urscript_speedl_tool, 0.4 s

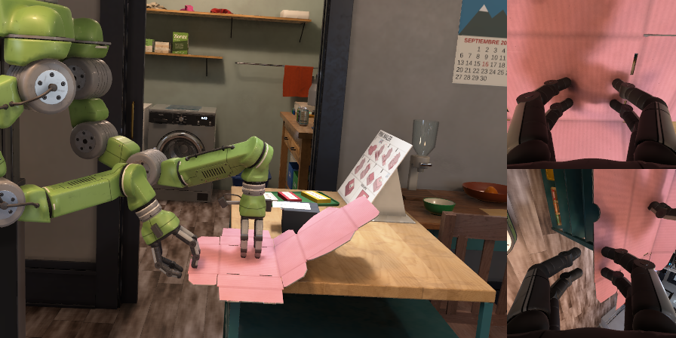R -133 510 1392, 58 82 2, 82 -58 3, 29, tips 18 -23 147, 18 22 146, -18 23 146, -18 -23 146. L 23 497 1517, 1 100 -1, -3 1 100, 60, tips 18 38 147, 18 -38 146, -18 -38 147, -18 38 146. Base. Camera 1364, 1 18 98, 100 -6 0

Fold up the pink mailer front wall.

speedl(in_tool([-0.001, 0.017, 0.012, 0.00, 0.01, 0.00]), a=5) # right
rq_move(196) # right
set_thumb([0.000, 0.000, 0.000]) # right
set_index([0.000, 0.000, 0.000]) # right
set_middle([0.000, 0.000, 0.000]) # right
set_ring([0.000, 0.000, 0.000]) # right
speedl(in_tool([0.000, 0.000, 0.000, 0.00, 0.00, 0.00]), a=5) # left
rq_move(135) # left
set_thumb([0.000, 0.000, 0.000]) # left
set_index([0.000, 0.000, 0.000]) # left
set_middle([0.000, 0.000, 0.000]) # left
set_ring([0.000, 0.000, 0.003]) # left
set_base([0.000, 0.000, 0.000])
